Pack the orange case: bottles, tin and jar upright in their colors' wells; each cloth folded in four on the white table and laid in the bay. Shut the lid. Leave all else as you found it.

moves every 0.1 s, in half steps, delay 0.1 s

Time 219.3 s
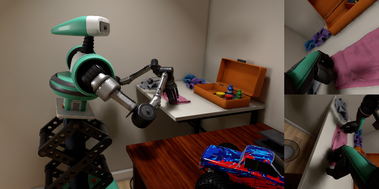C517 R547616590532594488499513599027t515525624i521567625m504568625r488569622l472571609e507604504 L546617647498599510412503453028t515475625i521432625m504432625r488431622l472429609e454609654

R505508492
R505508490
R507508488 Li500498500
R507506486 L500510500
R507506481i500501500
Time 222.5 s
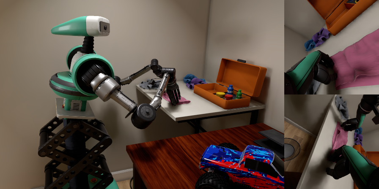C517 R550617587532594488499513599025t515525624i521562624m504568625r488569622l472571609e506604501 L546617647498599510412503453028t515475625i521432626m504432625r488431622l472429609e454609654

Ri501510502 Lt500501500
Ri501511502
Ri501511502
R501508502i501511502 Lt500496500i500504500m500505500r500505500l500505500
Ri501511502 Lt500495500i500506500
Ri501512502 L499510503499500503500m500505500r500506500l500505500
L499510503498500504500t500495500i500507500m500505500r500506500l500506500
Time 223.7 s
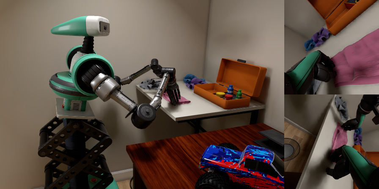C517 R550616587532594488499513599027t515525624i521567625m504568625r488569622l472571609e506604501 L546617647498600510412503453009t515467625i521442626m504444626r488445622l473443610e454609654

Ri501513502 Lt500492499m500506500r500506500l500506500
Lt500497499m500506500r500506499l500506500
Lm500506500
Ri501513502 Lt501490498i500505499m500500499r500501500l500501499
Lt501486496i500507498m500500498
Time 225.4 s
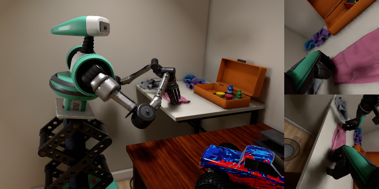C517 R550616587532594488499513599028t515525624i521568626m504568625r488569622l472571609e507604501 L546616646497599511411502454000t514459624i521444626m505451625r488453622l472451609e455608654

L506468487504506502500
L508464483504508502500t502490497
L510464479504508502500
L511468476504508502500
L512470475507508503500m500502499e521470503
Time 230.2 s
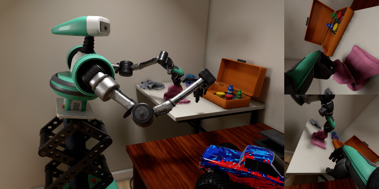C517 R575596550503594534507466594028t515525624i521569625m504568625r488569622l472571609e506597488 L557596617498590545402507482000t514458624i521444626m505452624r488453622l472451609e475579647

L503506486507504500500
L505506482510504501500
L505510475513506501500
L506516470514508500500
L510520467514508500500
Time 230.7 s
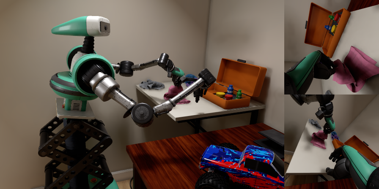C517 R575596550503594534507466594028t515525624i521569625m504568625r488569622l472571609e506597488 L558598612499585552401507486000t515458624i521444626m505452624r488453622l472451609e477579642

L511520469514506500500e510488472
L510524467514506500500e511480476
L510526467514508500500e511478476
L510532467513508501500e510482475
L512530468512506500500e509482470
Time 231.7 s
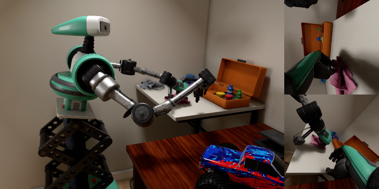C517 R575596550503594534507466594028t515525624i521569625m504568625r488569622l472571609e506597488 L564613597507572569400508501000t515458624i521444626m505452624r488453622l472451609e481574628

L502510492
hold
L499502498
L500500500
hold
hold
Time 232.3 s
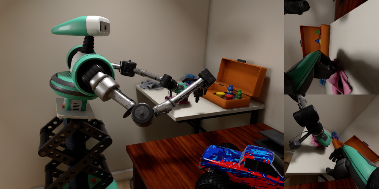C517 R575596550503594534507466594028t515525624i521569625m504568625r488569622l472571609e506597488 L565614595508571570400508503000t515458624i521444626m505452624r488453622l472451609e481575626

hold
hold
L499498498
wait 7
L499498498t501492498i500506498m499500500r500498500l500499500
L499496496497500499500t501501499i500499499m499492501r499492500l498492501
L500494493494502499500t500513500i500491499m499481502r499482500l498483501
L500496493496502501500t500518501i500488500m500485501r500480500l500481500
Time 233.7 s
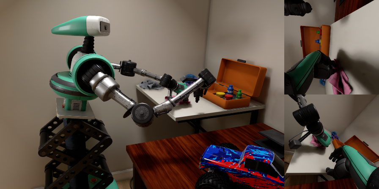C517 R575596550503594534507466594028t515525624i521569625m504568625r488569622l472571609e506597488 L565614594508572569400508503000t515459624i521443626m504447625r487448622l471446610e481574626

Lt500516501i500488500m501487500r501486500
Li500494500r501493500l502493499
L500498500t500503500l501497499
hold
hold
hold
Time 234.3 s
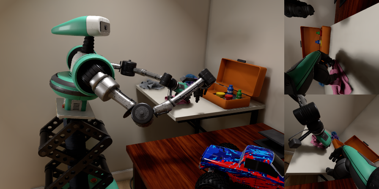C517 R575596550503594534507466594028t515525624i521569625m504568625r488569622l472571609e506597488 L565613593508573568400508503031t515476625i521431625m504431625r488431622l472429609e481574626

hold
L501498497496500501500
L501496494491500501500
L503492493488500500500
L503488493486502500500
L504482495481504500500e500484522
L502476499477504501500e501474531
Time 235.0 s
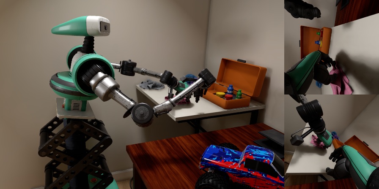C517 R575596550503594534507466594028t515525624i521569625m504568625r488569622l472571609e506597488 L566612592508579561400508503031t515476625i521431625m504431625r488431622l472429609e481574627

L499470503473504503500e499470539
L498468504473506503500e497470543
L499464506473508503500e494470542
L498460508474508505500e491470542
L494460516476510504500e489480548
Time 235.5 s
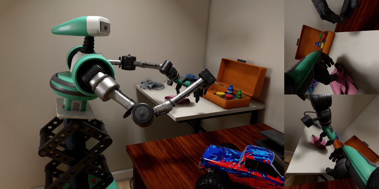C517 R575596550503594534507466594028t515525624i521569625m504568625r488569622l472571609e506597488 L566605591509591541400507507031t515476625i521431625m504431625r488431622l472429609e480567637

L491462523477512505500
L491464527481512503500
L491470527485508503500
L493480519489506502500
R499498498 L496488512494504502500
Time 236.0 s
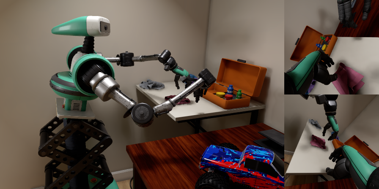C517 R575596550503594534507466594028t515525624i521569625m504568625r488569622l472571609e506597488 L564596596509597523401505515031t515476625i521431625m504431625r488431622l472429609e476564649

L497494507497502502500
hold
hold
hold
L497500509500496500500
L491500523500492500500
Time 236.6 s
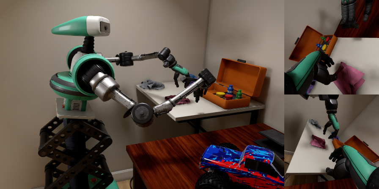C517 R575595550503594534507466594028t515525624i521569625m504568625r488569622l472571609e506597488 L563594598508598520402504517031t515476625i521431625m504431625r488431622l472429609e475564652

L486500540500488500500
L483500554498484501500
L477500567497482502500e475502543
L474500577498478501500e470498549
L473498572498478501500e469498544
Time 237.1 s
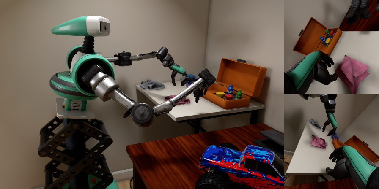C517 R575595550503594534507466594028t515525624i521569625m504568625r488569622l472571609e506597488 L559595609505598519400504505031t515476625i521431625m504431625r488431622l472429609e471565659

L479498559498482501500
L486498540498488501500
L492502524
L496500512500498500500
hold
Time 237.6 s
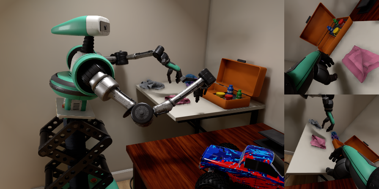C517 R575595550503594534507466594028t515525624i521569625m504568625r488569622l472571609e505597488 L554595624502598518400503491031t515476625i521431625m504431625r488431622l472429609e465566668

hold
hold
Le504514495
L499500498e507544486
L500502500e507564478
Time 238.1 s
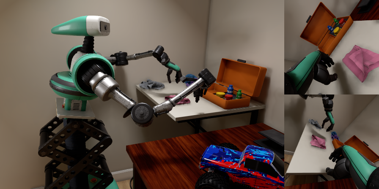C517 R575596550503594534507466594028t515525624i521569625m504568625r488569622l472571609e506597488 L554595624502598518400504491031t515476625i521431625m504431625r488431622l472429609e466570667

L500502500e508570468
L500502500501500502500e508570461
Le509566456
L497502499e506562451
Le505558446
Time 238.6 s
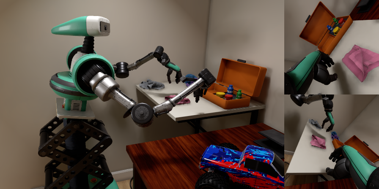C517 R575596550503594534507466594028t515525624i521569625m504568625r488569622l472571609e506597488 L554595624502598518400503491031t515476625i521431625m504431625r488431622l472429609e467584659

L499500498e504554440
L500504500e503538453
Le502516477
L498500501500500500500
hold
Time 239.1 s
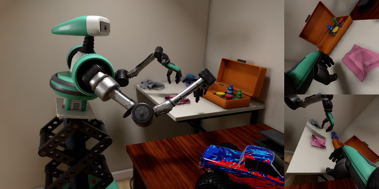C517 R575596550503594534507466594028t515525624i521569625m504568625r488569622l472571609e506597488 L554595624502598518400503491031t515476625i521431625m504431625r488431622l472429609e468596647

hold
R498500511499502498500t500497500i500503500m500503500r500503500l500503500 L507494507499500496500
R495500522496506498500t500491500i500508500m500508500r500509500l500509500 L514490517499500491500e496490519
R492502536495506496500t500486500i500513500m500514500r500512500l500513500 L522486531498500487500e491484534
R491504549494508494500t500487500i500512500m500513500r500512500l500513500 L530484542498502482500e489482541
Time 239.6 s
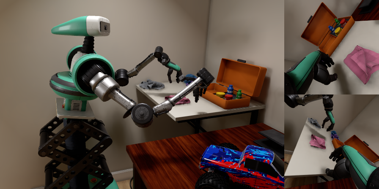C517 R574596553504595532510468594038t515520624i521574625m504574625r488574622l472577610e505597488 L556594626506598517401508491031t515476625i521431625m504431625r488431622l472429609e468595649

R486508566490510492500r500508500 L539482556497502478500e485492539
R486508581487512487500 L545478566496502472500
R485510586483514485500 L547480572496502469500
R483512588483514485500 L545482576498502468500
R485512584483514485500 L543488577496496472500
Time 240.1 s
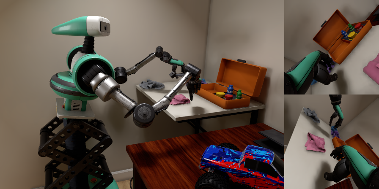C517 R571599574518597518518479596059t515509624i521584625m504584625r488584622l472587610e507600495 L570588644531594514406532492031t515476625i521431625m504431625r488430622l472429609e463594659

R487514578481514486500 L543490577496490476500
R489514571476514489500 L542492578497486481500
R492516568473516491500 L541492581498482482500
R494518564471518493500 L538492583498482482500
R492518558474516493500 L534494581496482483500
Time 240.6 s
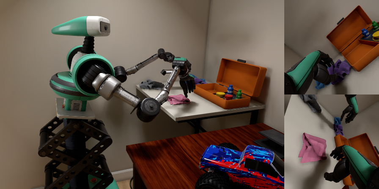C517 R568603593528596493531499595059t515509624i521584625m504584625r488584622l472587610e513597510 L582585666546587516415548480031t515476625i521431625m504431625r488430622l472429609e463592660

R495516547477514494500 L527498571497486485500
R496512534482510495500 L522498555500488488500
R497508521488506496500 L514498536500492493500
R499506513492504498500 L509498521499494496500
L504500509
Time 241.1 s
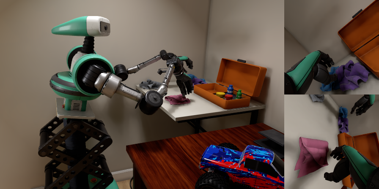C517 R568606601530592475539512591059t515509624i521584625m504584625r488584622l472587610e515594521 L587585680552583519422555471031t515476625i521431625m504431625r488430622l472429609e464589660

hold
hold
hold
R497504499 L498498501
R494510499
R492514498
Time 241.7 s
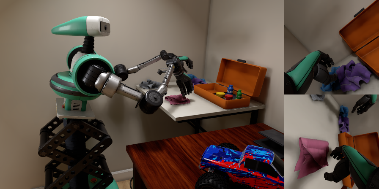C517 R567607601530592475539512591059t515509624i521584625m504584625r488584622l472587610e515594521 L587585680552583520422555471031t515476625i521431625m504431625r488430622l472429609e464589660

R489516498
R483520497
R477522494
R470514491
R466506489
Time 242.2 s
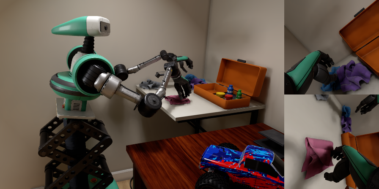C517 R563612600530592475539512591059t515509624i521584625m504584625r488584622l472587610e512598517 L587585680552583520422555471031t515476625i521431625m504431625r488430622l472429609e464589660

R464500485
R465500483
R467500479500498500500
R470500476500496500500
R475500473500492500500
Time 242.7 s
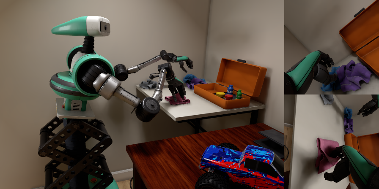C517 R554613595531592476538511592059t515509624i521584625m504584625r488584622l472587610e510601511 L587585680552583520422555471031t515476625i521431625m504431625r488430622l472429609e464589660

R478502469500490500500
R480500465498490501500
R483500463498490501500
R484500465500490500500
R487498465500490500500
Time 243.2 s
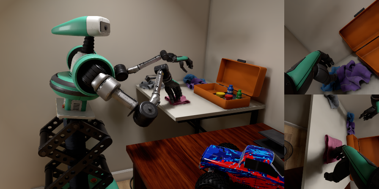C517 R549613586533592478530512595059t515509624i521584625m504584625r488584622l472587610e507602500 L587585680552583520422555471031t515476625i521431625m504431625r488430622l472429609e464589660

R490492466500488500500
R492486469500486500500
R494480480499486503500
R497472492499488503500
R500472500500490500500
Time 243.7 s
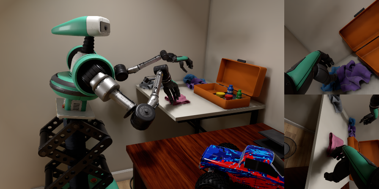C517 R546610579535592482519511597059t515509624i521584625m504584625r488584622l472587610e506601493 L587585680552583520422555471031t515476625i521431625m504431625r488431622l472429609e464589660

R501474502500492500500 L500500500
R503480501500494500500
R502486499
R500492500
hold
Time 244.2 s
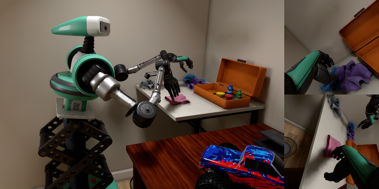C517 R547604579536592485513511599059t515509624i521584625m504584625r488584622l472587610e508598494 L587585680552583520422555471031t515476625i521431625m504431625r488431622l472429609e464589660

hold
hold
R500500507499496503500t500507500i500494500m500494500r500495500l500496500
R502498518501494504500t500512500i500489500m500489500r500489500l500490500
R504498528499492506500t500504500i500498500m500499500r500494500l500494499
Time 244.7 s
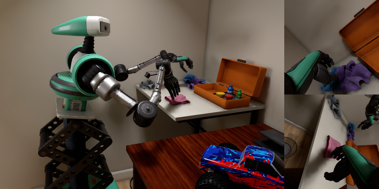C517 R547604581535592485510512599049t515515624i521578625m504579625r488579622l472582610e508598496 L587585680552583520422555471031t515476625i521431625m504431625r488431622l472429609e464589660

R504498536498490508500t501508499i499497500m500499500r500495499l500494499
R505496547500486512500t500502500i500497500m500496500r500497499l500500499
R508496557500482514500t500503500i500495500m500495500l500496500
R512498562501480516500t500501500i500496500m500495500r500498500
R510498563501480516500t500503500m501500500
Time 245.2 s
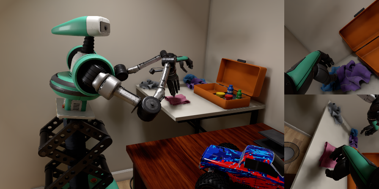C517 R548604593527595488497513599039t515520624i521573625m504574625r488573621l472577609e512597506 L587585680552583520422555471031t515476625i521431625m504431625r488430622l472429609e464589660

R511502564498480516500t501509498i500496499m500498499
R513504568497480514500t500501500i500499500m500499500
R514508569497480514500t500498500i500501500
R514514565499480513500
R512520552499482513500
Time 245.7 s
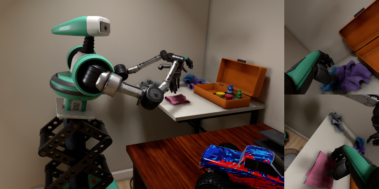C517 R552605611515598490476514596034t515523624i521572625m504573625r488573621l472575609e516590526 L587585680552583520422555471031t515476625i521431625m504431625r488430622l472429609e464589660

R510526534498486511500
R508530519499492506500
R505534508
R502530503
R500520500
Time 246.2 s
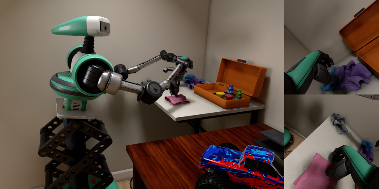C517 R554614618510599490467513594036t515522624i521572625m504573625r488573621l472575609e515588537 L587585680552583520422555471031t515476625i521431625m504431625r488430622l472429609e464589660

R499510498
hold
R500500500
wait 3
R500502500
R499504498
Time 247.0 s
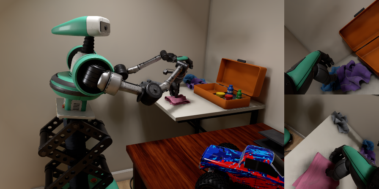C517 R554615618510599490467513594036t515522624i521572625m504573625r488573621l472575609e515588536 L587585680552583520422555471031t515476625i521431625m504431625r488430622l472429609e464589660

R499506498
R500506500
R500506500
R499504498
R501506497
Rt500500501
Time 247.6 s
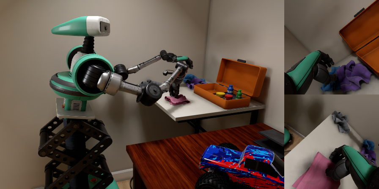C517 R554617618510599490467513594036t515522624i521572625m504573625r488573621l472575609e514589536 L587585680552583520422555471031t515476625i521431625m504431625r488430622l472429609e464589660

Ri500501501
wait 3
Rt500504500i500497500m500497500r500497500l500496500
R501508497501500502500t500506500i500495500m500495500r500496500l500495500
Rt500506500m500495500r500496500l500495500
R502506496503500501500t500506500i500495500m500495500r500496500l500495500
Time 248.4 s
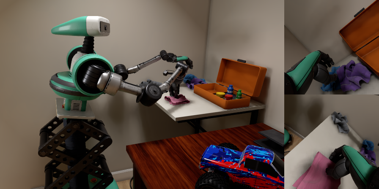C517 R554617618509599492467511594028t515525625i521568625m504568625r488569621l472570609e514590536 L587585680552583520422555471031t515476625i521431625m504431625r488431622l472429609e464589660

Rt500506499i500495500m500495500r500496500l500495500
Rt500507499i500495500m500495500r500496500l500495500
Ri500495500m500495500r500496500l500495500
R500506500i500494500m500495500r500496500l500495500
Rt500501500i500494500m500495500r500496500l501495500
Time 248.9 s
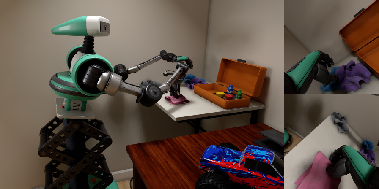C517 R554617618510599492468510594018t515529625i521563626m504562625r488564621l472563609e514590535 L587585680552583520422555471031t515476625i521431625m504431625r488430622l472429609e464589660

Ri500494500m500495500r500496500l501495500
Ri500493500m500495500r500496500l500495500
Ri500493499m500495499r500496500l500495500
Ri500492499m500494500r500496500l500495500
Ri500493499m500495500r500496500l500495500
